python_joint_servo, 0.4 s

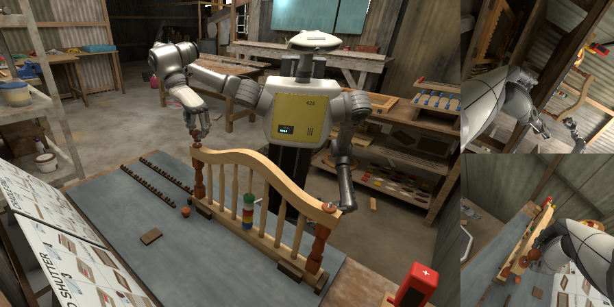R joints 119 101 -95 121 131 -62 -21, 497 -329 1070, 0 0 -100, 50 87 0, 25, tips 15 29 134, 26 71 135, 7 69 135, -11 47 60. L joints -40 10 -5 101 143 -62 18, 260 138 635, 32 -56 77, -84 22 50, 104, tips 9 10 133, 25 -112 135, 6 -113 135, -11 -113 131. Torso joints 570. Base. Camera 1168 -89 1395, -85 -17 -49, -20 98 2
right.servo_j([2.076, 1.770, -1.660, 2.109, 2.282, -1.088, -0.358])
right.gripper.move(0.025)
right.move_thumb(0.015, 0.029, 0.134)
right.move_index(0.026, 0.071, 0.135)
right.move_middle(0.007, 0.069, 0.135)
right.move_ring(-0.011, 0.047, 0.060)
left.servo_j([-0.690, 0.173, -0.094, 1.761, 2.491, -1.074, 0.309])
left.gripper.move(0.104)
left.move_thumb(0.009, 0.010, 0.133)
left.move_index(0.025, -0.112, 0.135)
left.move_middle(0.006, -0.113, 0.135)
left.move_ring(-0.011, -0.113, 0.131)
torso.move(0.570)
base.move(0.000, 0.000, 0.000)

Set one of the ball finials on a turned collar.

right.servo_j([2.078, 1.790, -1.657, 2.144, 2.249, -1.084, -0.346])
right.gripper.move(0.010)
right.move_thumb(0.014, 0.042, 0.131)
right.move_index(0.025, 0.066, 0.133)
right.move_middle(0.006, 0.062, 0.133)
right.move_ring(-0.011, 0.046, 0.061)
